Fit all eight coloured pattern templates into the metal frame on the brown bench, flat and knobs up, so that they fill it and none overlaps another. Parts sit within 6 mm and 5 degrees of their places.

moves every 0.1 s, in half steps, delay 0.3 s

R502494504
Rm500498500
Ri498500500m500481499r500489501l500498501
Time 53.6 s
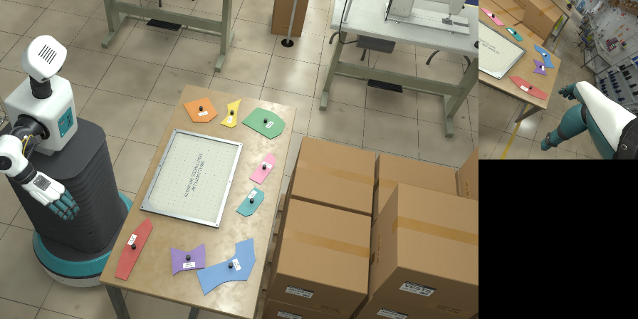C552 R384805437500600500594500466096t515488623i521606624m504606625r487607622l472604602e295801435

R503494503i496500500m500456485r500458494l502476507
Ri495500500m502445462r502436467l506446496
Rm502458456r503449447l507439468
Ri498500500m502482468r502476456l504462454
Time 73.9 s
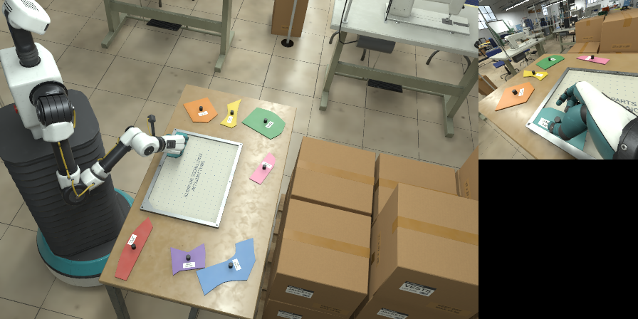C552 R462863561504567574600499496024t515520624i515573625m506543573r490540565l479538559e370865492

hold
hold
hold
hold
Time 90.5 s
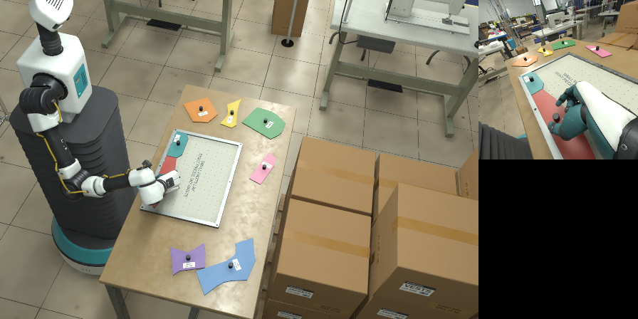C552 R453867515465571562589505545024t514518624i516572625m506544572r490540564l479538556e375857491

R532484393503540497500l500501501
R534488389501542498500
R534492389501542498500r500500501l500501501
R535494390501542498500l500500501
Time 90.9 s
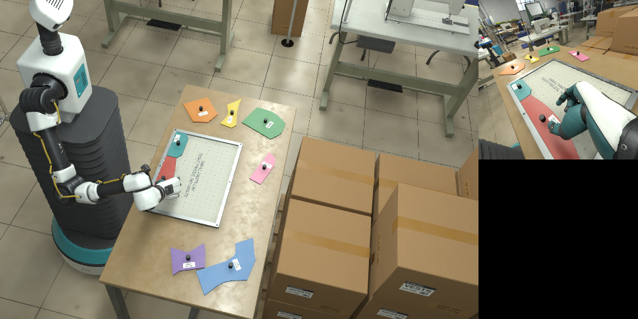C552 R458861501477570567596504529023t515520624i515573626m506543574r490540565l479538557e372851479

R534496391501542498500l500500501
R535498390500542497500
R534502391500542497500
R534504391500542497500
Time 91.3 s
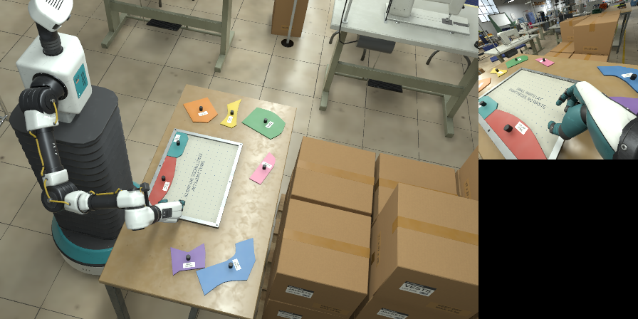C552 R466860476499569572600503499023t515520624i515573626m506544574r491540566l479539558e368843469

R532506393500542497500
R532512403500538497500
R528520413500534497500
R521528436498526499500
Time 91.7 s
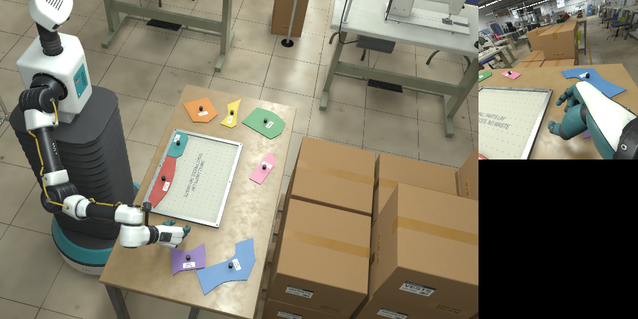C552 R475861452522568570595501468023t515520624i515573626m506544574r490540566l479539559e371838465

R514532462498518499500
R506526487498510499500
R501516498
hold
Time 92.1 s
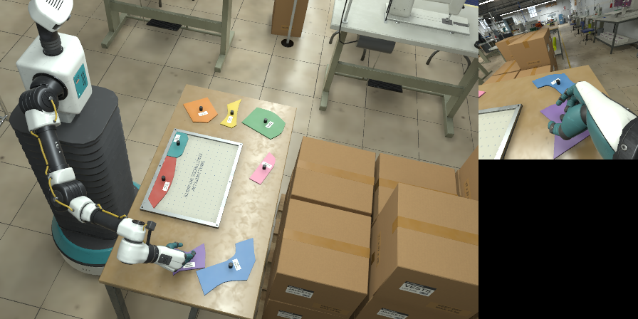C552 R482865432539567563585500447023t515520624i515573626m506544574r490540566l479539559e379835466

R499500504
hold
hold
hold
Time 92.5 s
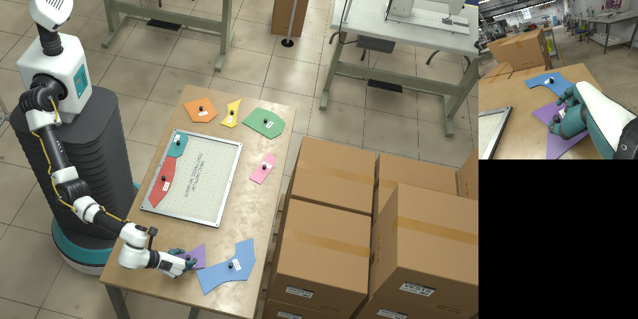C552 R483869430542567561582500443023t515520624i515573626m506544574r490540566l479539559e381835467

hold
hold
hold
R496494505
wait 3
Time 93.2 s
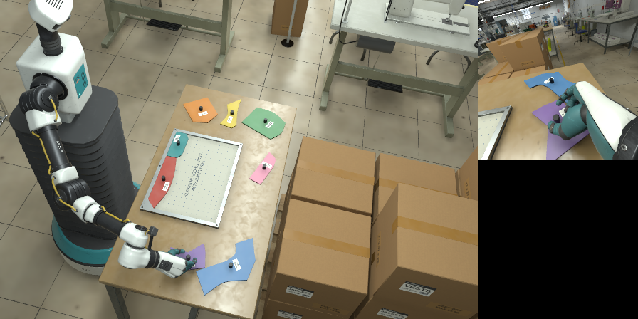C552 R483870430542568560582500443023t515520624i515573626m506544574r490540566l479539559e381835467

R497508503t500504501i500494500
R497518503
R498522506t500504500i500494500
R497516503t500506500i500494500
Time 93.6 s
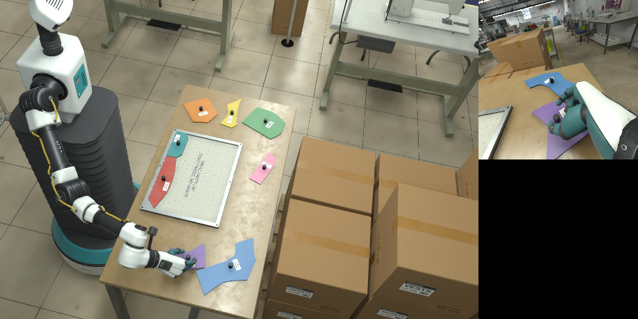C552 R483870430542568560582499443023t515521624i515573626m506544574r490540566l479539559e380835467

R497508503t500506500i500494500
R497500503t500505500i500494500
Rt500505500i500493500
Rt500506500i501494500
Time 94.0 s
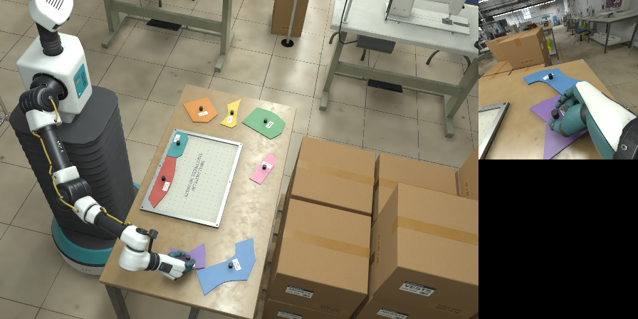C552 R482875430542567560582500443013t515527625i516565626m506544574r490540566l479539559e381836468

Ri501493500
Rt500503499i501496499
Rt500507497i501491496m500500499r500501498l500501499
Rt501513495i502487494m500500497r500500497l501501498
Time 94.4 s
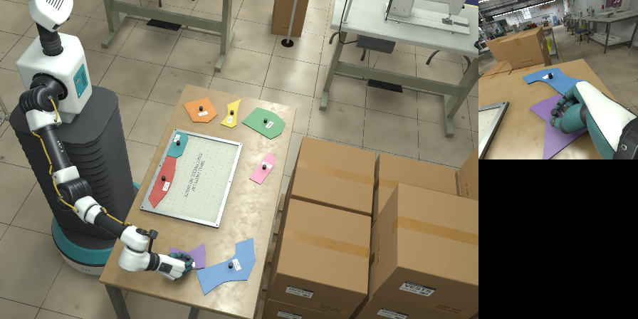C552 R482875430542567560582500443005t515531625i516559626m506544574r490540566l479539559e381836468

Rt501515495i502486495l501501497
Ri502487496m500500497r500500497
Rt501513496m500500497l501499499
Rt502513496l501499499
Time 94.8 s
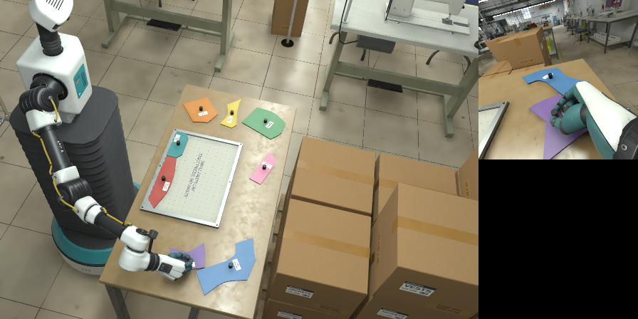C552 R482875430542568560582500443003t515532624i516557625m506544572r491540564l479539558e381836468

hold
Rl501499498
hold
hold
hold
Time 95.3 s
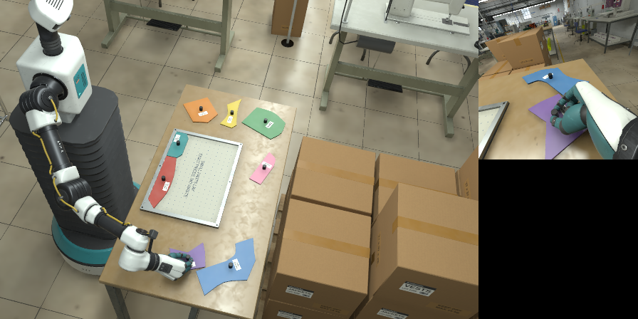C552 R482875430542568560582500443003t515532624i516557626m506544569r491540562l480538555e381836468

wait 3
R497490503
R497482503
R497470503
R497458503
R499450502
R500446503502500501500
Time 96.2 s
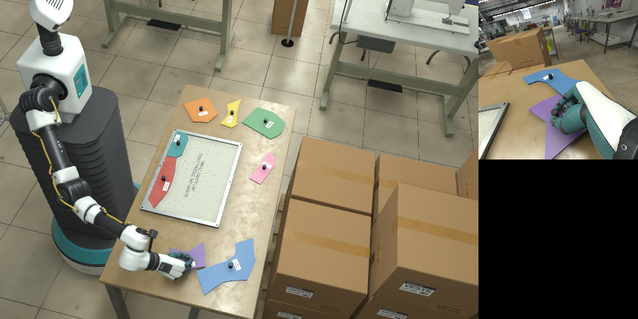C552 R482874430542568560582500443003t515532624i516558626m506544569r491540562l480538554e381836468

R499452504
R497464503
R497480503
hold
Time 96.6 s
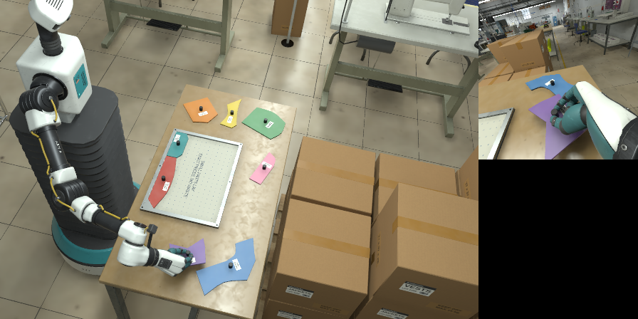C552 R483865430542568561582500443003t515532624i516558626m506544569r491540562l480538554e379835466

hold
hold
B500502499
B500508499
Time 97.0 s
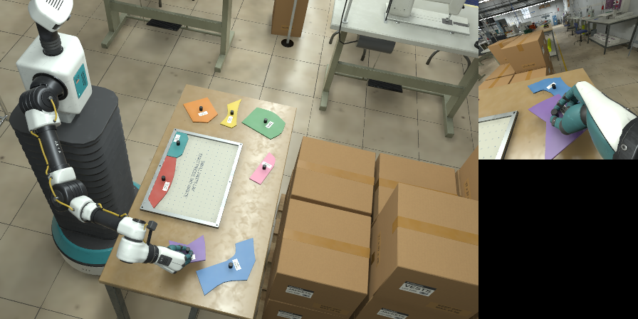C552 R483861430542567561582501443003t515532624i516558626m506544569r491540562l480538554e379834465

B500516500
B500525500
R499492510 B500534500
B501542500
B501549500
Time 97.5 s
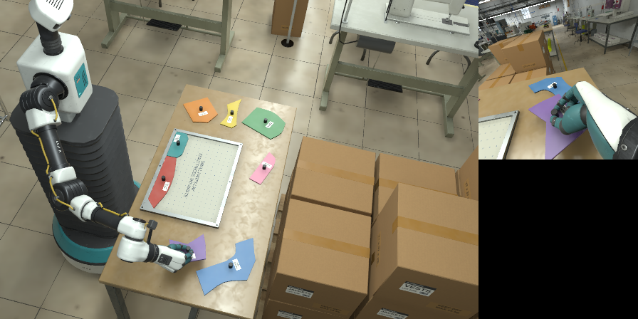C552 R483861432542567561582501443003t515532624i516558626m506544569r491540562l480538554e379834468

B500554499
B500560499
B501564499
B501568499
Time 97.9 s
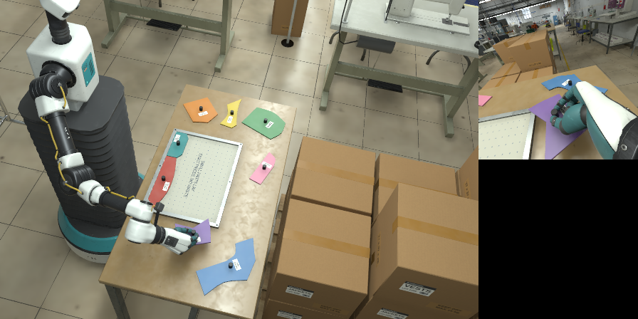C552 R487861450542567561582500443003t515532624i516558626m506544569r491540562l480538554e383834485

B500569500
B500571500
B501571499
B501569499
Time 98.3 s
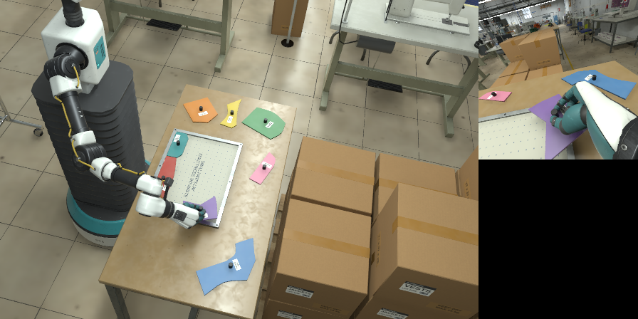C552 R492861476542567561582500443003t515532624i516558626m506544569r491540562l480538554e388834512

B500568500
B500564500
B500560499
B500554499
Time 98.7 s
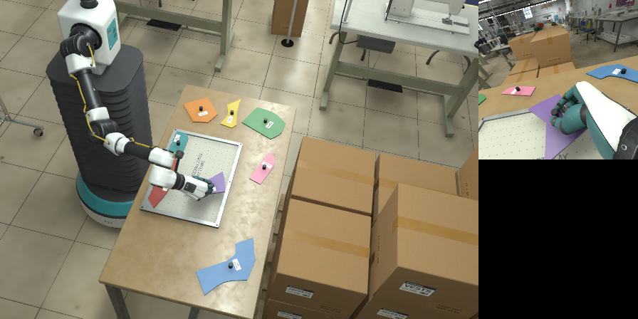C552 R498861506542567561582500442003t515532624i516558626m506544569r491540562l480538554e395834541

B500548500
B501541500
B501533500
B500525499
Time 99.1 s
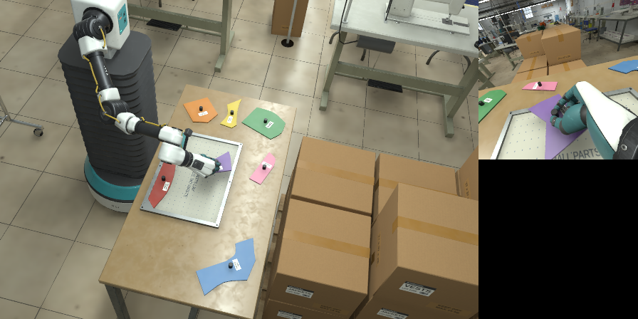C552 R504861531542568560582500442003t515532624i516558626m506544569r491540562l480538554e400834567

B500516500
B500507500
hold
hold
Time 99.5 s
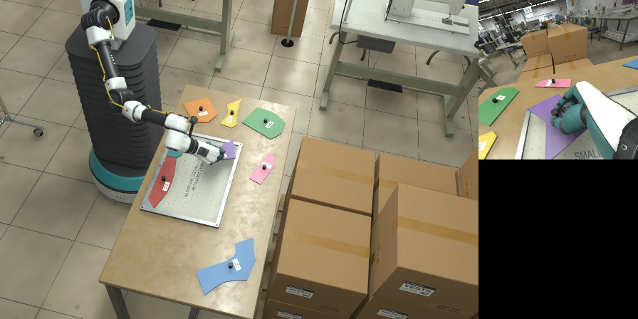C552 R507861546542568560582501442003t515532624i516558626m506544569r491540562l480538554e403833581

hold
hold
hold
hold
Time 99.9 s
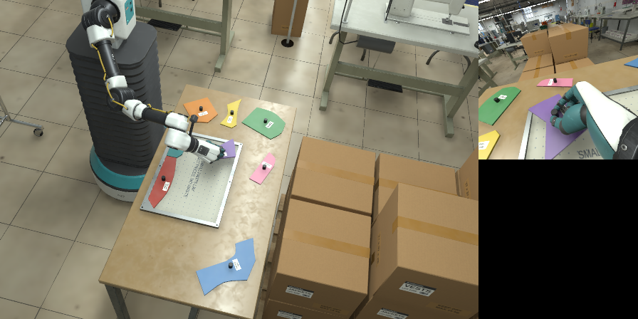C552 R507861546542567561582501442003t515532624i516558626m506544569r491540562l480538554e404833583

hold
hold
hold
R496496505500504500500
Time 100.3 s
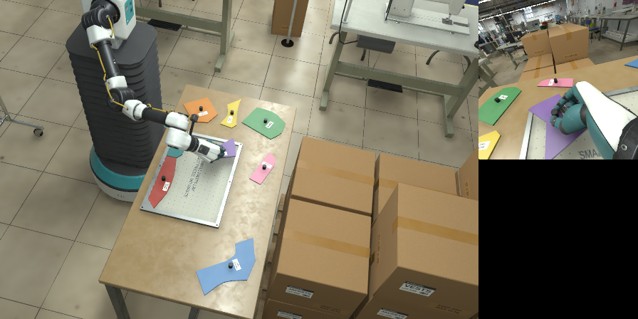C552 R507861547542567560582500442003t515532624i516558626m506544569r491540562l480538554e404834583

R495494506500508500500
R486496509500518500500
R480494511500532500500
R473496516500542500500
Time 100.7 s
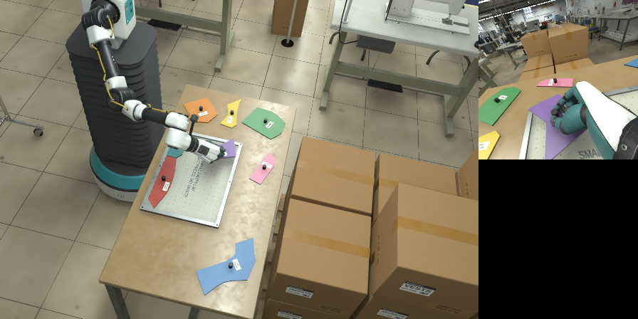C552 R507861547543567560581501441003t515532624i516558626m506544569r491540562l480538554e403834583

R472492520500550500500
R473494522500552500500
R475494523500554497500
R475496523500554497500
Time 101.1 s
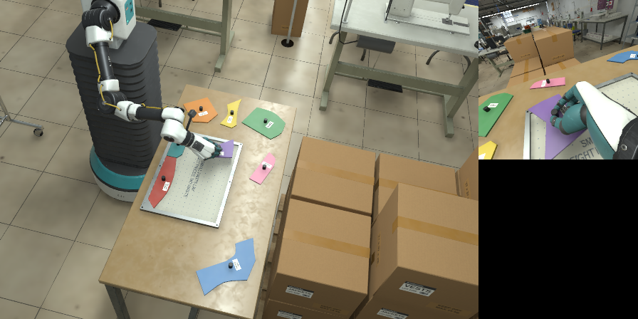C552 R504861548554568549567501425003t515532624i516558626m506544569r491540562l480538554e391841584

R473496522500556500500
R474496520500556500500
R477498520500556500500
R477500520500554500500
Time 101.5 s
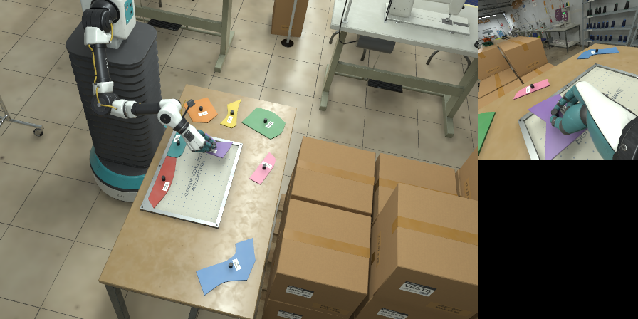C552 R498860552570567524533500406003t515532624i516558626m506544569r491540562l480538554e384850593

R477498520500554500500
R477498520502556501500
R477500520502556501500
R479502521502556501500
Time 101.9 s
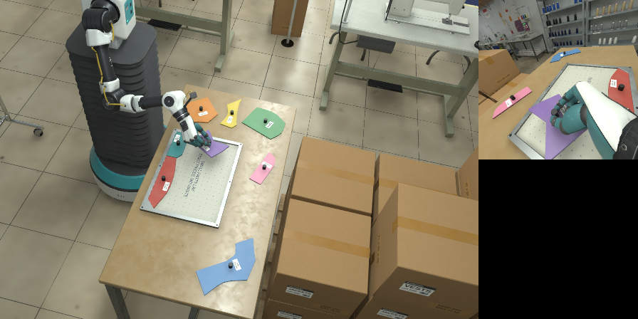C552 R493860554574567494493500400003t515532624i516558626m506544569r491540562l480538554e389859608

R480502520502556501500
R480500520500556503500
R480502520500554503500
R483510520500552500500
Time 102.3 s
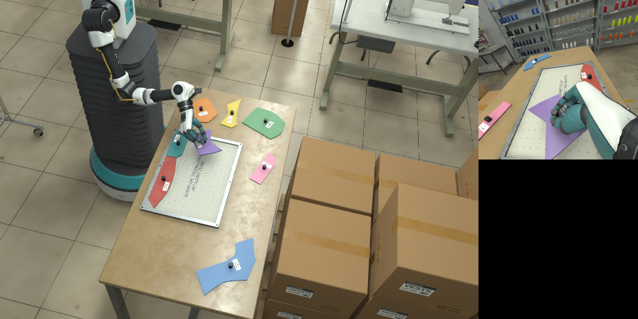C552 R488860557566567466454500411003t515532624i516558626m506544569r491540562l480538554e400862623

R486518517500546500500
R487528512502534501500
R491532508502520501500
R495528506502510501500
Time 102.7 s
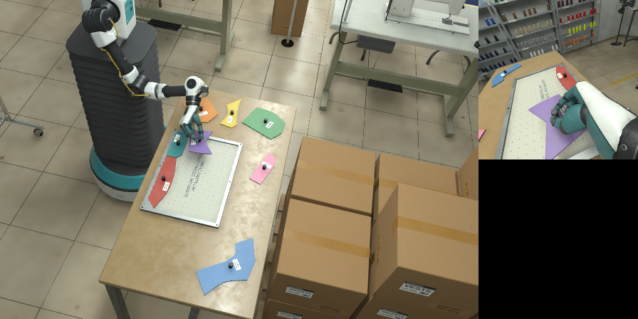C552 R483861559547567443423500436003t515532624i516558626m506544569r491540562l480538554e411859630

R499518504
R500508503
R499502502
hold
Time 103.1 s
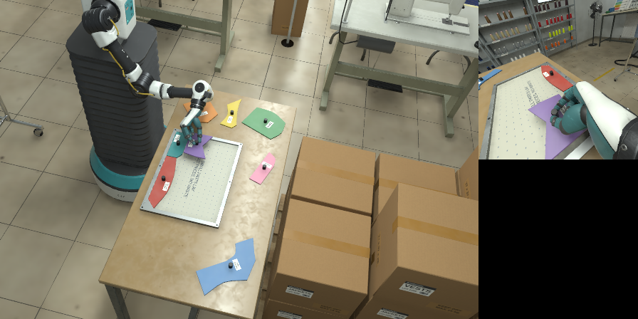C552 R481868561536568436413500451003t515532624i516558626m506544569r491540562l480538554e415858632

hold
hold
hold
hold
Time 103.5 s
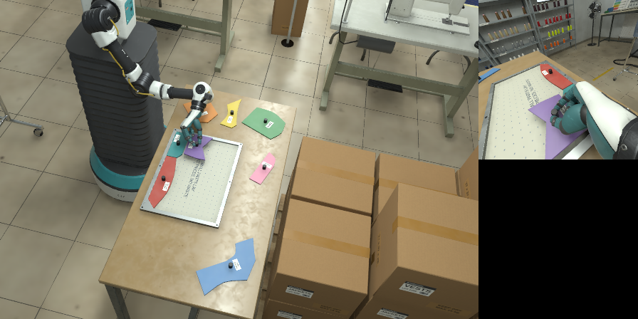C552 R481870561536568436413500451003t515532624i516558626m506544569r491540562l480538554e415858632

R500496503
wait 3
R499498502
R500502503499500502500
R500508503
R500510503
R499508502
R497506503
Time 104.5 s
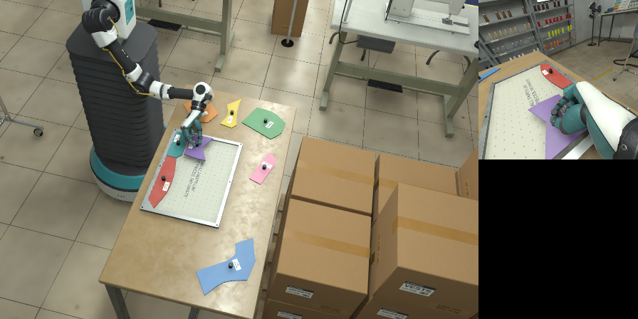C552 R481870561535568436413499451003t515532624i516558626m506544569r491540562l480538554e415858632

R495502506
R492500509
R489498512
R489498512
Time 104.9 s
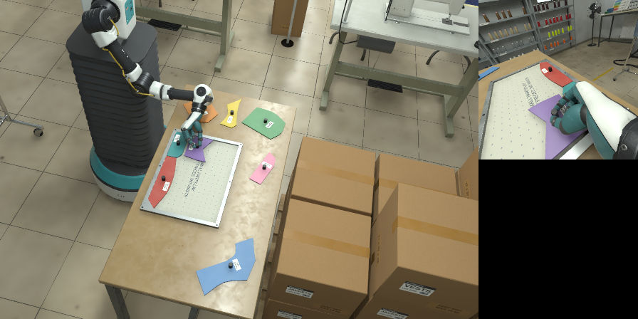C552 R481873561535568435413499451003t515532624i516558626m506544569r491540562l480538554e415858632

R494496510
R498496506
hold
R499498504
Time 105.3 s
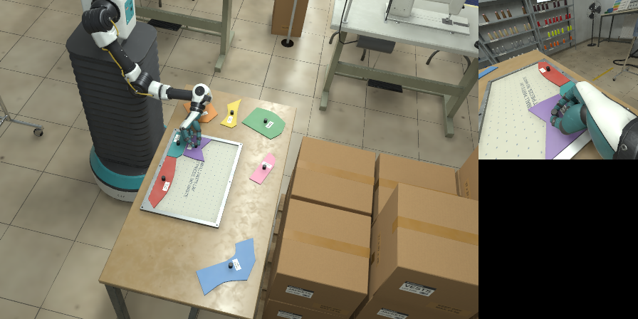C552 R479874562535568435413499451003t515532624i516558626m506544569r491540562l480538554e413859634

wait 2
R499496502t501507498i501493498l499500500
R499494502t499500500i500499500l500500499
R499490502t500498500i500502500l501500500
R499486502t500496500i499504500l501500500
R499476502498500499500t500490500i499513499m500500501r500500501l500500501
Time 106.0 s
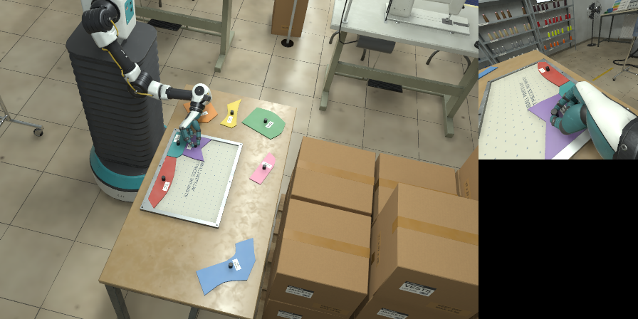C552 R479874563535568435413499451003t515532624i516558626m506544569r491540562l480538554e413859634

R497468503t500487500i499516499m500500502r500500502l500500502
R500458506500496500500t501493500i500511499l499501504
R503454508500490500500i500504500m500500502r499500502
R509462514500480500500t500501500m500500503r499500502l500500502
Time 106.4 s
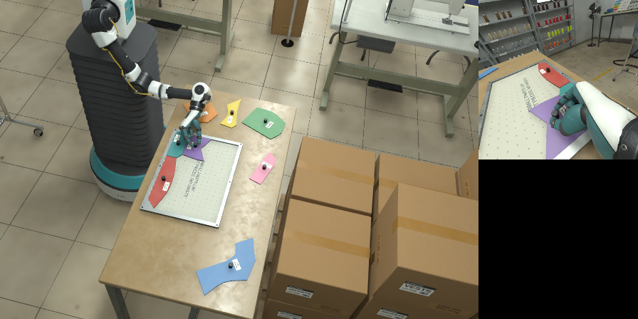C552 R479871563535568435413499451011t515528624i515563626m506544569r491540562l480538554e413859634

R514478520500468500500i500499500m500500503r500500502l500500502
R519486527500456500500
R520490528498450499500r500500501
R522492530498446499500
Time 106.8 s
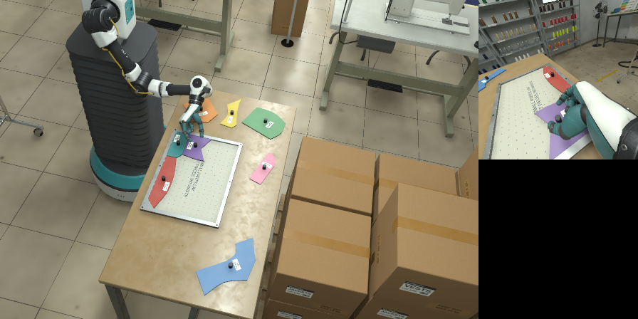C552 R481863564540568438417499444023t515520624i515574625m506544572r490540564l479539558e413859634

R521494531500446500500
R519494533500446500500
R518494531500446500500
R515496532500446500500
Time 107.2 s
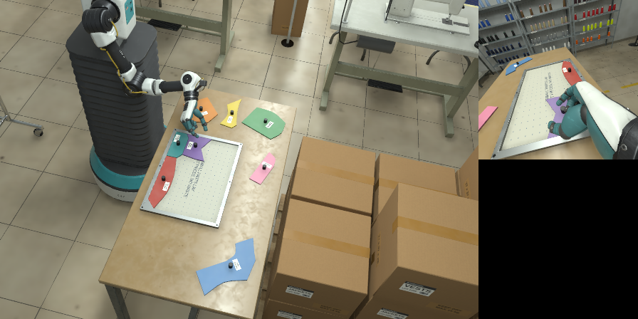C552 R486862570560568457442499419023t515521624i515573625m506544574r490540566l479538559e405863638

R512496532500446500500
R509494535500446500500
R508494536500446500500
R504496538500446500500
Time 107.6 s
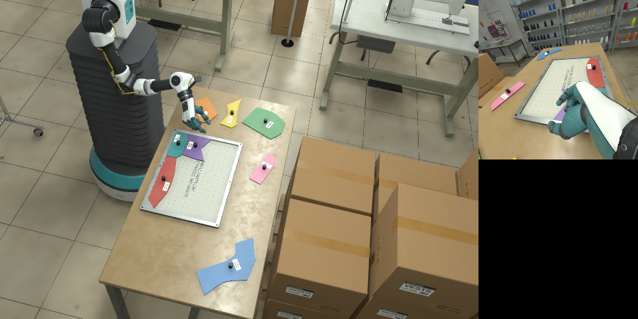C552 R491861578571568484478499402023t515521624i515573625m506544574r490540566l479538559e396866638

R501498538500446500500
R497498540500446500500
R494500543500446500500
R492500543500444500500
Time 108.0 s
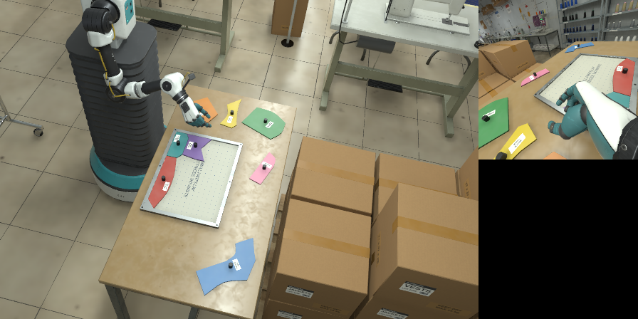C552 R493861586572568513518499402023t515521624i515573625m506544574r490540566l479538559e387867630

R489500543502446501500
R487500545502446501500
R486500546502446501500
R485502548500446503500
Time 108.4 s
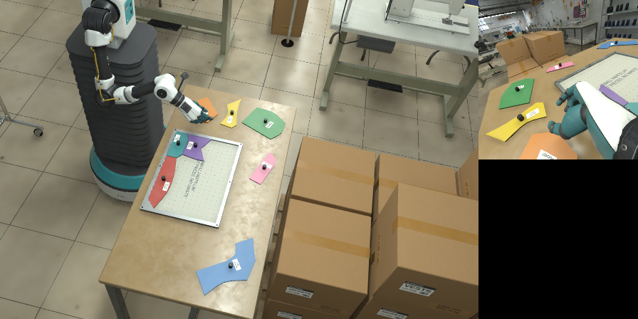C552 R491861596562568540556498417023t515521624i515573625m506544574r490540566l479538559e377864617

R482502548499446502500
R483508546500450500500
R486516541502456501500
R489524530500466503500
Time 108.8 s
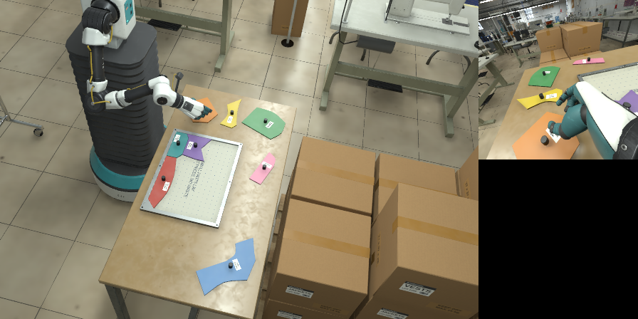C552 R487862607541568561583499445023t515521624i515573625m506544574r490540566l479538559e372858603

R493528518500478503500
R498524509502490501500
R499516504
R499508502
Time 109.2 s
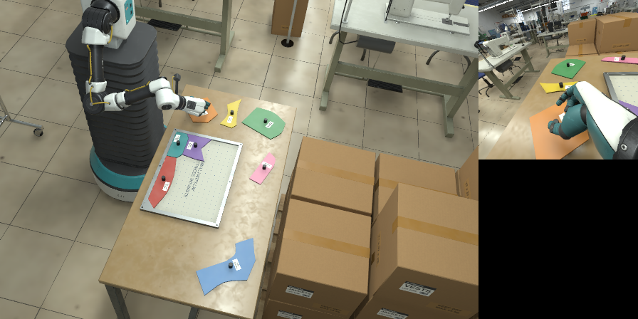C552 R483866616519569570597499474023t515521624i515573625m506544574r490540566l479538559e373855598

R499502502
hold
hold
hold
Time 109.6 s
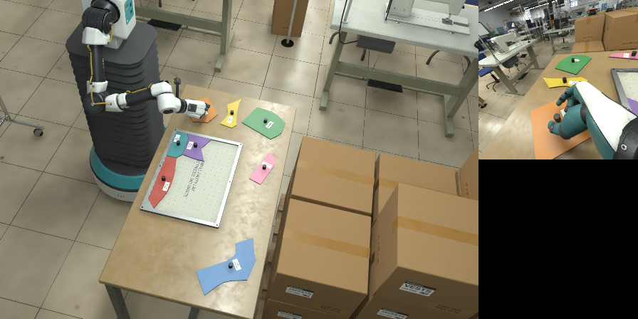C552 R483870617516568571598500479023t515521624i515573625m506544574r490540566l479538559e373856600

hold
R500498503
R502500501
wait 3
R500508503t500505500i500496500
R500518503
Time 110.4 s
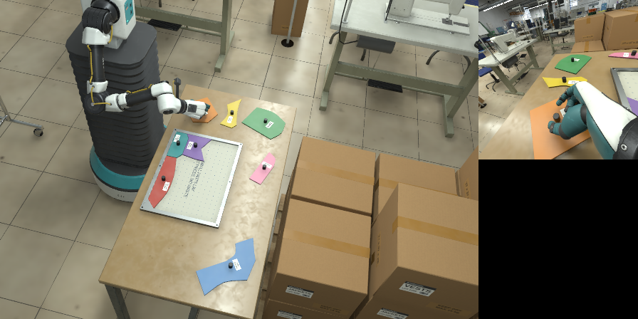C552 R483870616516568571598500479023t515521624i515573625m506544574r490540566l479538559e374856600

R500520503i500495500
R500516503497498500500t500504500i500495500
R500510503t500504500i500495500
R502502501500500500500t500504500i500495500
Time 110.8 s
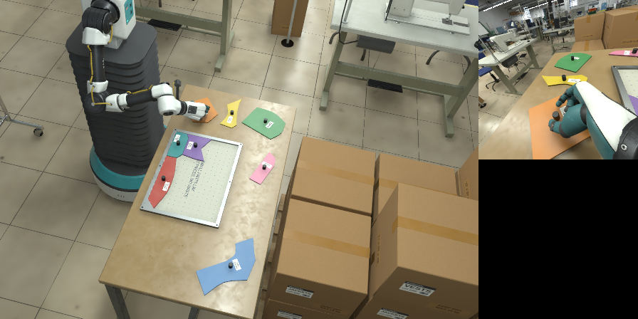C552 R483873617516568571598500479017t515525624i515570625m506544574r490540566l479538559e374857601

Rt500504500i500495500
Rt500504500i500495500
R500498503t500504500i501495500
Rt500505500i501495500
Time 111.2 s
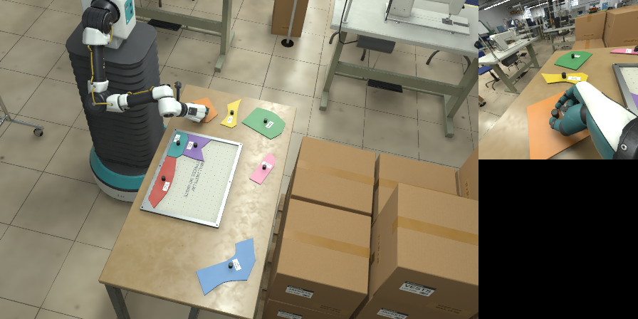C552 R483875616515569571598500479010t515529624i515564625m507544574r490540566l479538559e374858602

Rt500499500
Rt500505498i500495498l500501500
Rt501510497i501491497m500500497r500500497l501501498
Rt501514496i502489496
